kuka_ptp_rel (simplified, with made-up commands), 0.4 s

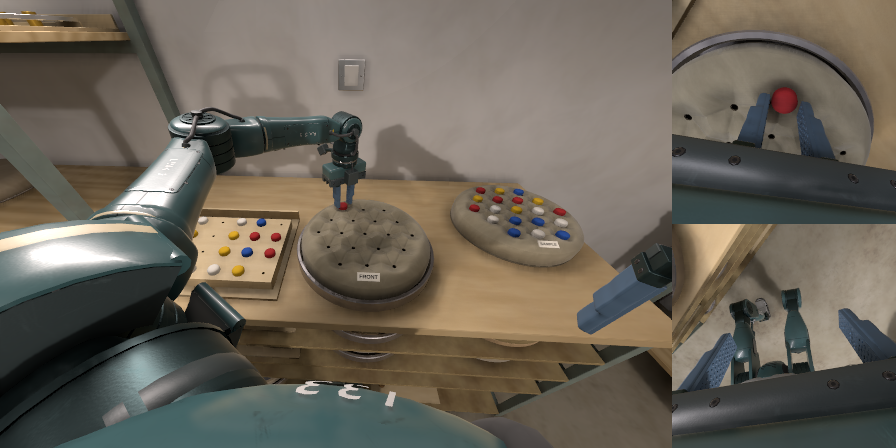R joints 119 44 -87 122 -60 98 -99, 323 -141 272, 0 0 -100, 0 -100 0, 110. L joints 97 49 -102 71 -83 85 -91, 552 359 99, -1 0 -100, 92 -39 -1, 31. Torso joints 356. Base. Head 36 40. Camera 98 51 473, 62 45 -64, 59 -80 0

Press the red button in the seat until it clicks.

L: PTP_REL {A1 0.05, A2 0.03, A3 0.03, A4 0.03, A5 0.00, A6 0.10, A7 -0.01}
L: GRIP(13.7)
